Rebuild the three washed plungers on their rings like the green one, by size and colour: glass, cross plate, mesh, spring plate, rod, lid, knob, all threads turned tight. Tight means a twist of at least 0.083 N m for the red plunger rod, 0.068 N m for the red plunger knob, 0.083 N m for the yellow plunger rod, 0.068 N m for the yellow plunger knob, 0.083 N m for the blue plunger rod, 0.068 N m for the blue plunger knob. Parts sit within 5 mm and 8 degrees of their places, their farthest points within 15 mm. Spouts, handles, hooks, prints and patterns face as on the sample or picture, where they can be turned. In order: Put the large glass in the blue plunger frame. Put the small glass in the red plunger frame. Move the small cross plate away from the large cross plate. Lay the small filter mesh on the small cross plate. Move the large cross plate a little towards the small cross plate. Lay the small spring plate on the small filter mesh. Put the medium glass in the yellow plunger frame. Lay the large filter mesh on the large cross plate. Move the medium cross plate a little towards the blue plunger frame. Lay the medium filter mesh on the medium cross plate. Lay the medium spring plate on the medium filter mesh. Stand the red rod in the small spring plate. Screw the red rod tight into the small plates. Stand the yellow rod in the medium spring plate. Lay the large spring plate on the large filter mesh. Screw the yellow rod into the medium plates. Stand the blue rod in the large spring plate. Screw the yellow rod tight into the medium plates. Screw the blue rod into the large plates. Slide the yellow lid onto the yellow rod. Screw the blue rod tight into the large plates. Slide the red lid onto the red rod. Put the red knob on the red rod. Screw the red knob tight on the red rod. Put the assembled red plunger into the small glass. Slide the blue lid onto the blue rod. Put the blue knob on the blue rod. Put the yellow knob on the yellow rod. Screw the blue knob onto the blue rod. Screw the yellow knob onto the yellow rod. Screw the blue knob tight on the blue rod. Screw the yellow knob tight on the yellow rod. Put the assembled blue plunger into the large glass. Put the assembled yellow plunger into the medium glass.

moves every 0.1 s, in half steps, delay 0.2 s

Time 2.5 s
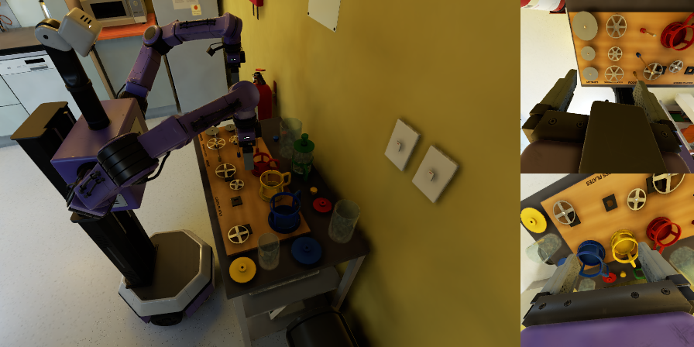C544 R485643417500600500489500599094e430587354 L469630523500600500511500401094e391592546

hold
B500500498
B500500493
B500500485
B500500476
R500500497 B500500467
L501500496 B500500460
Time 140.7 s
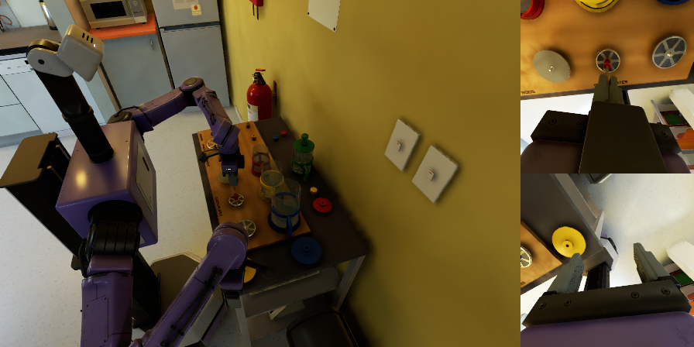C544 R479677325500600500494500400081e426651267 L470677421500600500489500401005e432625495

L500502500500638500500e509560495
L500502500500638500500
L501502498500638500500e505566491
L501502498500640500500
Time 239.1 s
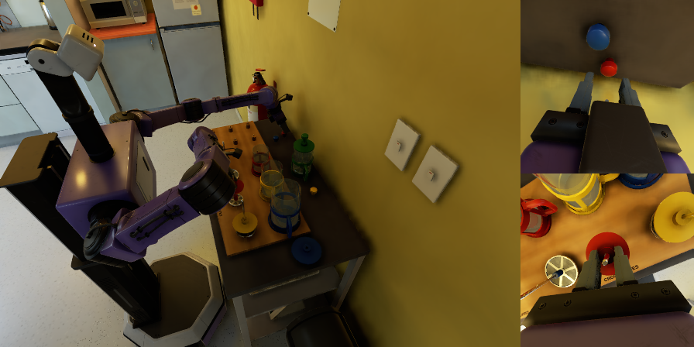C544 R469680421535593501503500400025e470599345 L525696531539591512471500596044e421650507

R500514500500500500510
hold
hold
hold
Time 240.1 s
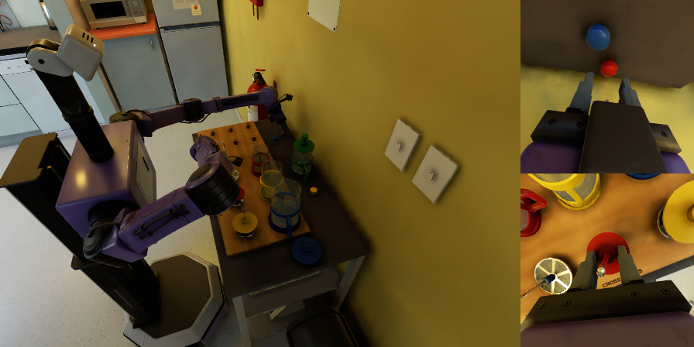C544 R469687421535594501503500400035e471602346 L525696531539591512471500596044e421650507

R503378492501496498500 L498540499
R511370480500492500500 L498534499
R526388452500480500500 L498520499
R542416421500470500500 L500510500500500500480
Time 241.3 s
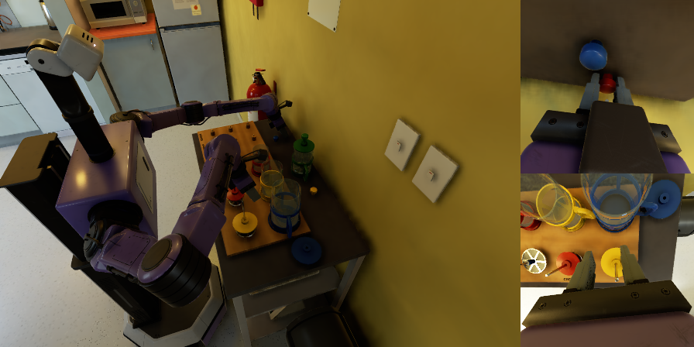C544 R491661392532593517546501411042e462601302 L525704531539591512471500596026e422653506

R610538419498450499500 L498484496
R614538425498450499500 L496468492500496500500e492498507
R618540433498450499500 L488442473500488500500e481492518
R617546440500452497500 L476422450500476500500e474490526
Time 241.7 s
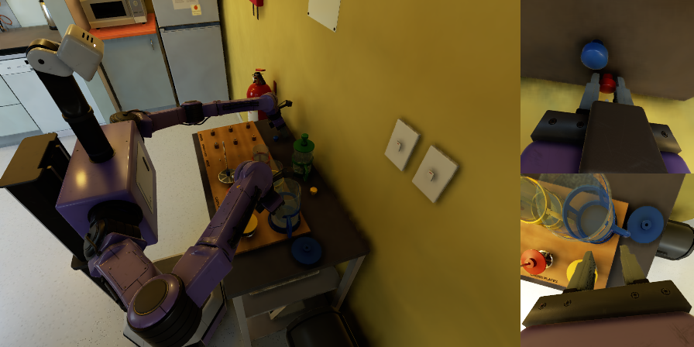C544 R508667379525593525569501427042e458612290 L525703530539591512471500596026e421653506

R606568451500460497500 L464412423500464500500
R586592463500468497500 L454414404500456500500
R557612477501480498500 L448420392500450500500
R530618488500488500500 L445426387500448500500e497478508
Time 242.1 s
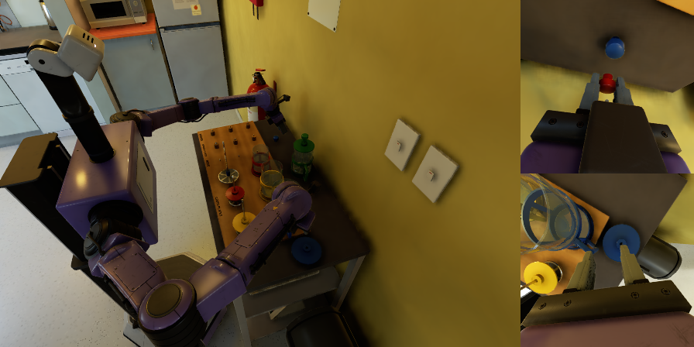C544 R526675370519593531585501447042e460617290 L521692522537591517459500591026e418651510

R512602497 L444428384499448502500
R502574501 L443430383499448502500
R499542502 L443430383499448502500
L443432383500448500500
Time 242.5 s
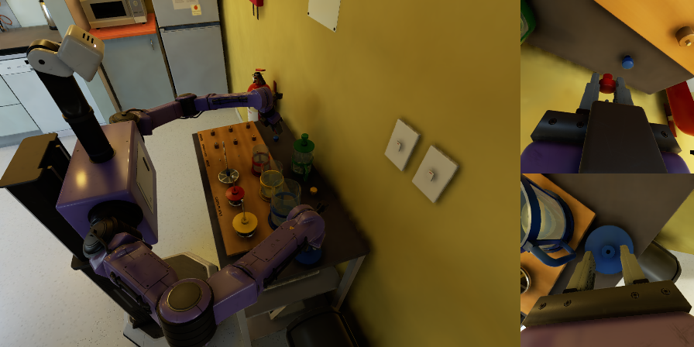C544 R532692367516593532588501453042e464623292 L513680504531591527435500576026e416648512

L443434383500446500500e539436470
L443440383500446503500
L443450383500446503500
L441462381500448503500
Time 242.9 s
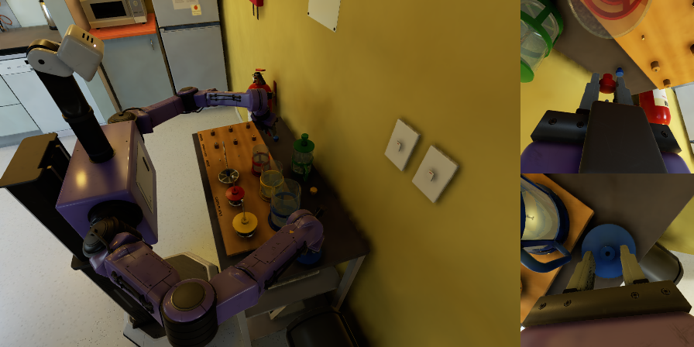C544 R532696367516593532588501453042e465624293 L504669486523591534416501555026e420639509

L441474381500448500500
L441482381500446500500e531410435
L441486381499446502500e530416427
L442488380499446502500e528418417
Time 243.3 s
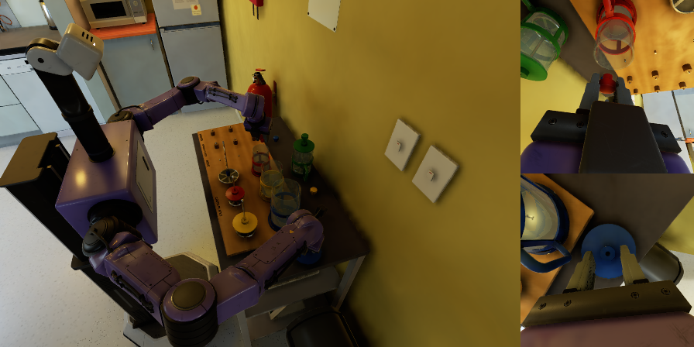C544 R532696367516593532588500453042e465624293 L496663467512591539404501529026e427626502

R500500500 L442488380499446502500e523420413
L442488380500448500500e520426408
L441492384500448500500e514438412
L446498391500452500500
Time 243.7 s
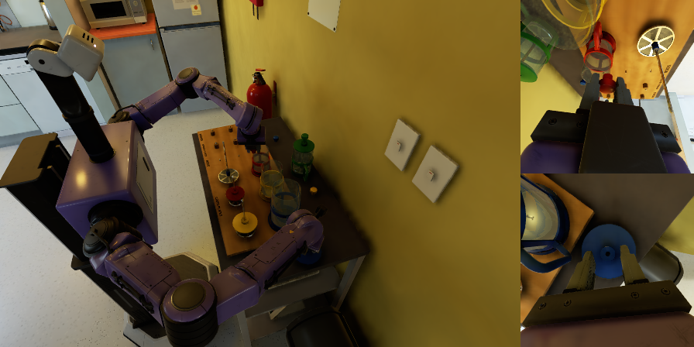C544 R532696367516593532588500453042e465624293 L487661448500591541400500500026e431612490

L457504412499462502500
L469508437499472502500
L483508463
hold
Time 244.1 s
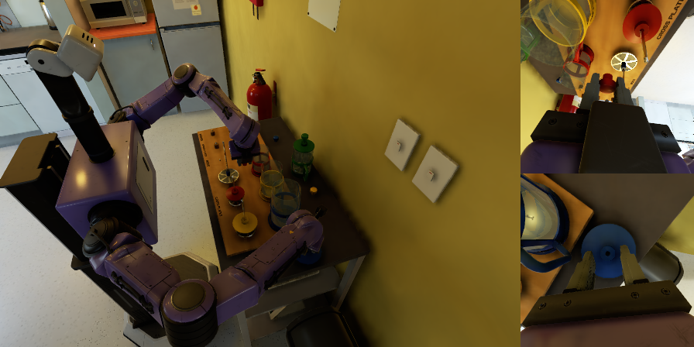C544 R532696367516593532588500453042e465624293 L479661431490591540403500475026e434603477

hold
hold
L491500495
L482502488
L466504475
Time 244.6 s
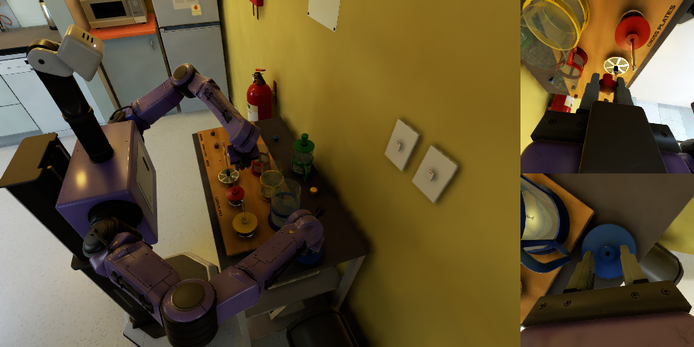C544 R532696367516593532588500453042e465624293 L478662428488591539404500471026e434602473

L457506468e496492492
L457506468e498492493
L464506474e499496494
L478508485
